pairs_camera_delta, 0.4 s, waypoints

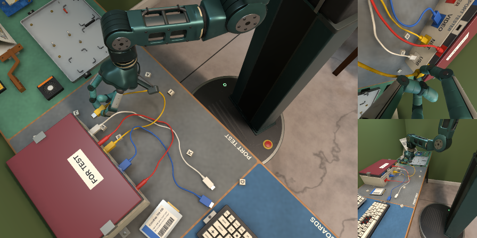R -201 -30 739, -49 72 49, -52 21 -83, 23, tips 0 29 107, 13 8 151, -13 7 150. Base. Camera 1594, -3 -34 -94

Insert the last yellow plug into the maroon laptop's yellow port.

position x=-19 y=+17 z=+6 rotation rx=-0.3 ry=+0.1 rz=+1.6 grip=-4 thumb thumb_x=+0 thumb_y=+0 thumb_z=+0 index index_x=-25 index_y=-14 index_z=-18 middle middle_x=+23 middle_y=-14 middle_z=-17 | base forward=+0 left=+0 turn_left=+0.0
